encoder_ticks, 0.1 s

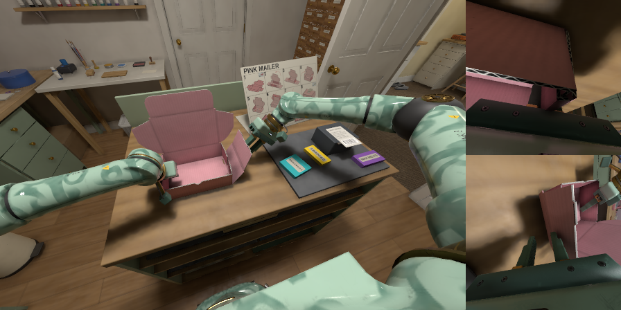R joints 94 53 -103 86 149 -65 33, 524 -200 936, 0 68 -73, 1 73 68, 30. L joints 81 31 -94 105 68 -90 108, 542 105 882, 52 -1 -85, 3 100 1, 9. Torso joints 314. Base. Head -18 47. Camera 149 -24 1349, 65 -21 -73, -31 -95 0
3115,2646,876,3028,3749,1312,2418,30,2973,2397,977,3246,2819,1024,3273,9,314,0,0,2048,1842,2583

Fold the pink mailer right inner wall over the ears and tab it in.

3093,2626,895,3032,3757,1343,2408,46,2959,2394,970,3243,2784,1033,3284,0,313,0,0,2048,1843,2583
